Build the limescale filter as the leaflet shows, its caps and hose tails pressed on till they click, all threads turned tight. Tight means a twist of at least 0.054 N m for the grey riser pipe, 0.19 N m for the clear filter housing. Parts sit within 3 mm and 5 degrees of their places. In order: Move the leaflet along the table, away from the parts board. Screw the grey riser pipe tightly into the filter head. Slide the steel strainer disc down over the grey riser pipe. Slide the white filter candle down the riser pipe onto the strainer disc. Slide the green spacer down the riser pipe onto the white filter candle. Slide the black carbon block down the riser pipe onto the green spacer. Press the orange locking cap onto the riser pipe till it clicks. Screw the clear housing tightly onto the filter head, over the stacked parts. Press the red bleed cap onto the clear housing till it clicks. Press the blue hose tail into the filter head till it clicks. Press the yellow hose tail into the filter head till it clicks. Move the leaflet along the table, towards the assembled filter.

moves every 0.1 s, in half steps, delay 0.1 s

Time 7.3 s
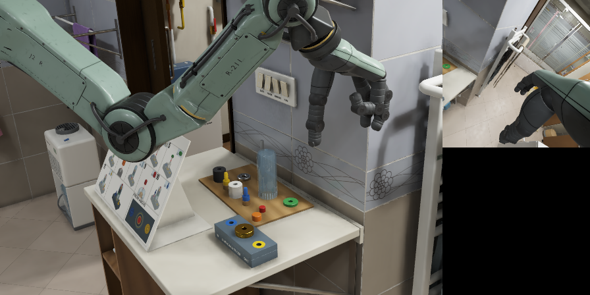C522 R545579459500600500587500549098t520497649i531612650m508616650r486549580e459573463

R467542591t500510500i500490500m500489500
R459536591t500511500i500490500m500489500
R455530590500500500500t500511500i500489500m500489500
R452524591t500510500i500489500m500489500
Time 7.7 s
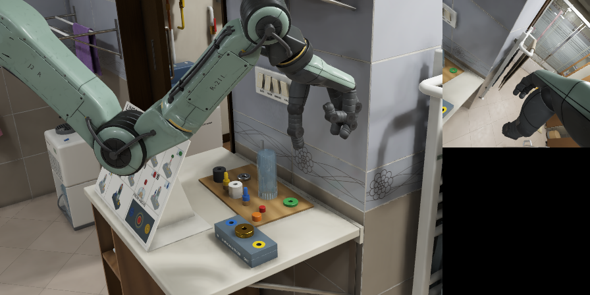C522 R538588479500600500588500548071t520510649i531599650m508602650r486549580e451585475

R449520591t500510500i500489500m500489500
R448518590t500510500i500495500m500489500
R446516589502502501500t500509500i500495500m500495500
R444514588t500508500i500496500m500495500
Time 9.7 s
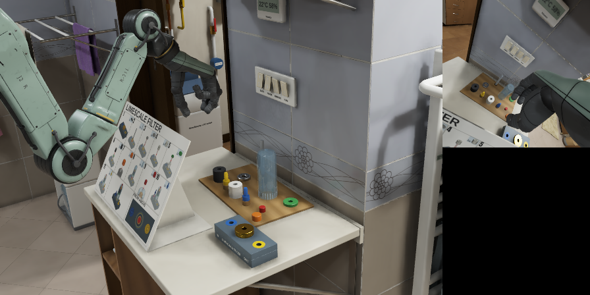C522 R475604575500600500588500547035t520529648i530583650m508583650r486549580e407606512

R429514575502496501500
R428514572502496501500
R429512568502496501500
R439510556
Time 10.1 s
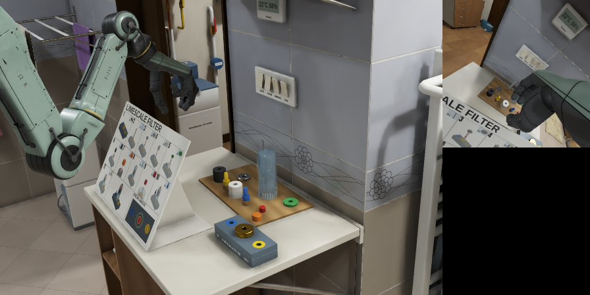C522 R459607591501600499587500549035t520529648i530583650m508583650r486549580e402606517

R454506541502496501500
R474504521
hold
R500500500
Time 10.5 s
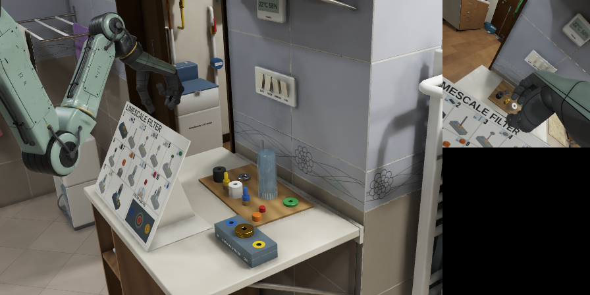C522 R450608599500600500586500551035t520529648i530583650m508583650r486549580e399606519

hold
hold
hold
hold
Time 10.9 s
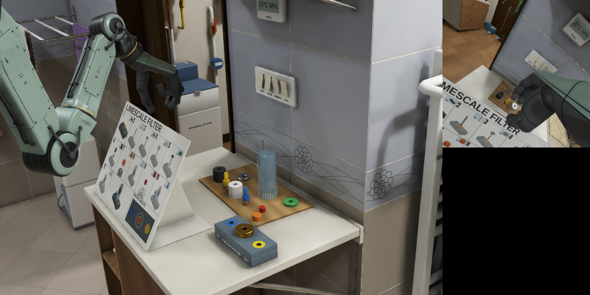C522 R450608599500600500586500551035t520529648i530583650m508583650r486549580e399606519

hold
R493514496t500501500m500499500
R484530492t500505500i500496500m500495500
R481538490500502500500
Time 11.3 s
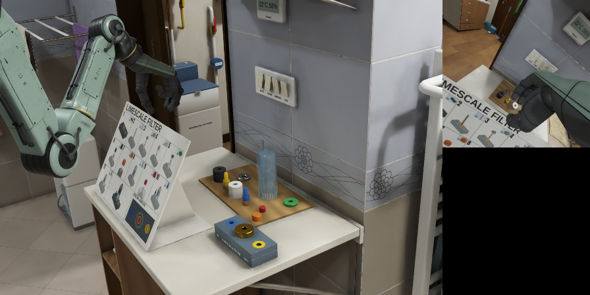C522 R449611599500600500586500551035t520529648i530583650m508583650r486549580e398606518

R481536490i500496500m500495500
R484532492t499500500i500499500m500499500
R486530493t501511498i500495499m500495498r500500499
R486528493t500499500i500499500m500499500r501500500
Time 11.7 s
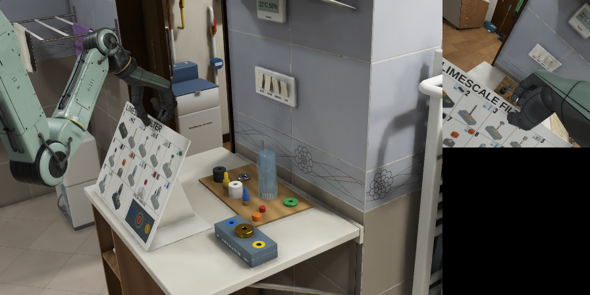C522 R445618597500600500586500550026t520533648i530579650m508578650r486549580e394608512

R487524491t500501500m500499500r501500500
R492516494t501515495i499492498m500492497r500500498
Rt500499501i500500501m500501501r499500500
Rt500503500i500498500m500499500
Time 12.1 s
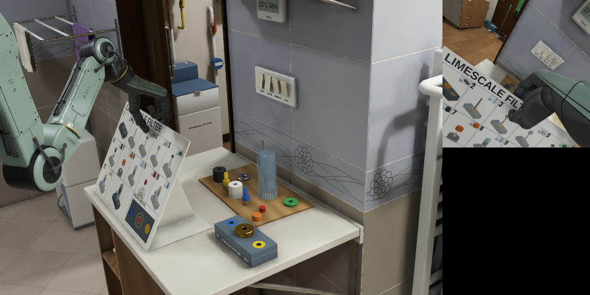C522 R443622595500600500586500550016t520539647i530576649m508574649r487549579e392609507

Rt499490503i501504501m500505502
Rt499497501i500499500m500499500
Rt500501501i500497501m500496501
Rt500505500i500496500
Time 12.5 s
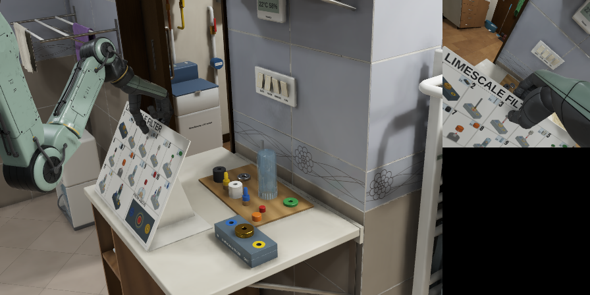C522 R443622595500600500586500550019t519537649i531575650m508574649r486549579e392609507

Rt500505500i500495500m500495500
Rt500505500i500494500m500494500
Rt500504500m500495500
Rt500499500i500494500m500495500
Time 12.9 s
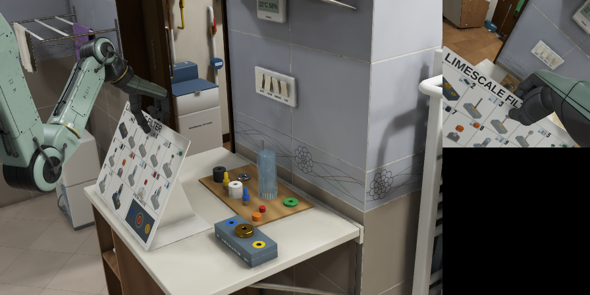C522 R443622595500600500586500550008t520542649i531570650m508568650r486549579e392609507

Rt500501500m500498500
Rt500507498i499496498m500498498r500500499
Rt501514496i499495497m500496497r500500496
Rt502518494i498494497m499494497
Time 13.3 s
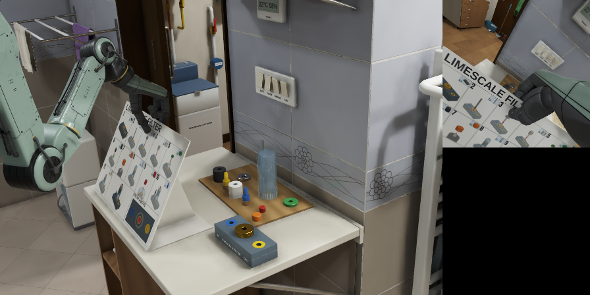C522 R443622595500600500586500550003t519543649i531566650m508565650r486549579e392609507

Rt502516495r500500496
Ri499494498m499493497r500500497
Rr500501497
Rt502514495r500501497
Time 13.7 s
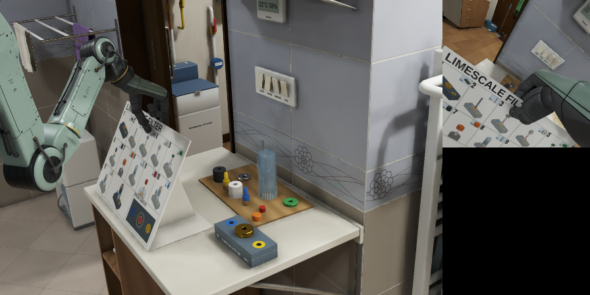C522 R443622595500600500586500550001t519545648i530565649m508565650r486549574e392609507

R497498498
R480490487503500492500r500501497
R459480475507500486500
R448474470512500482500r500501497
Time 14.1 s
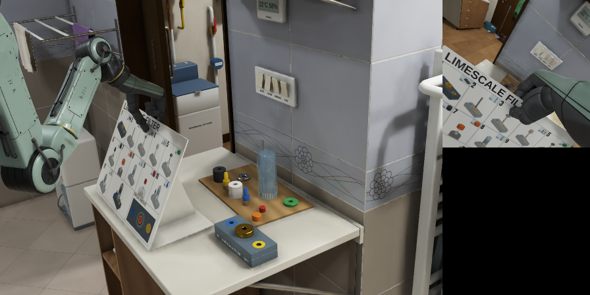C522 R440621594503600501586497550000t520546648i531565649m508565650r486550570e391609506

R444474468512500482500
R444476468510500481500
R446478469510500481500
R444478468512500482500
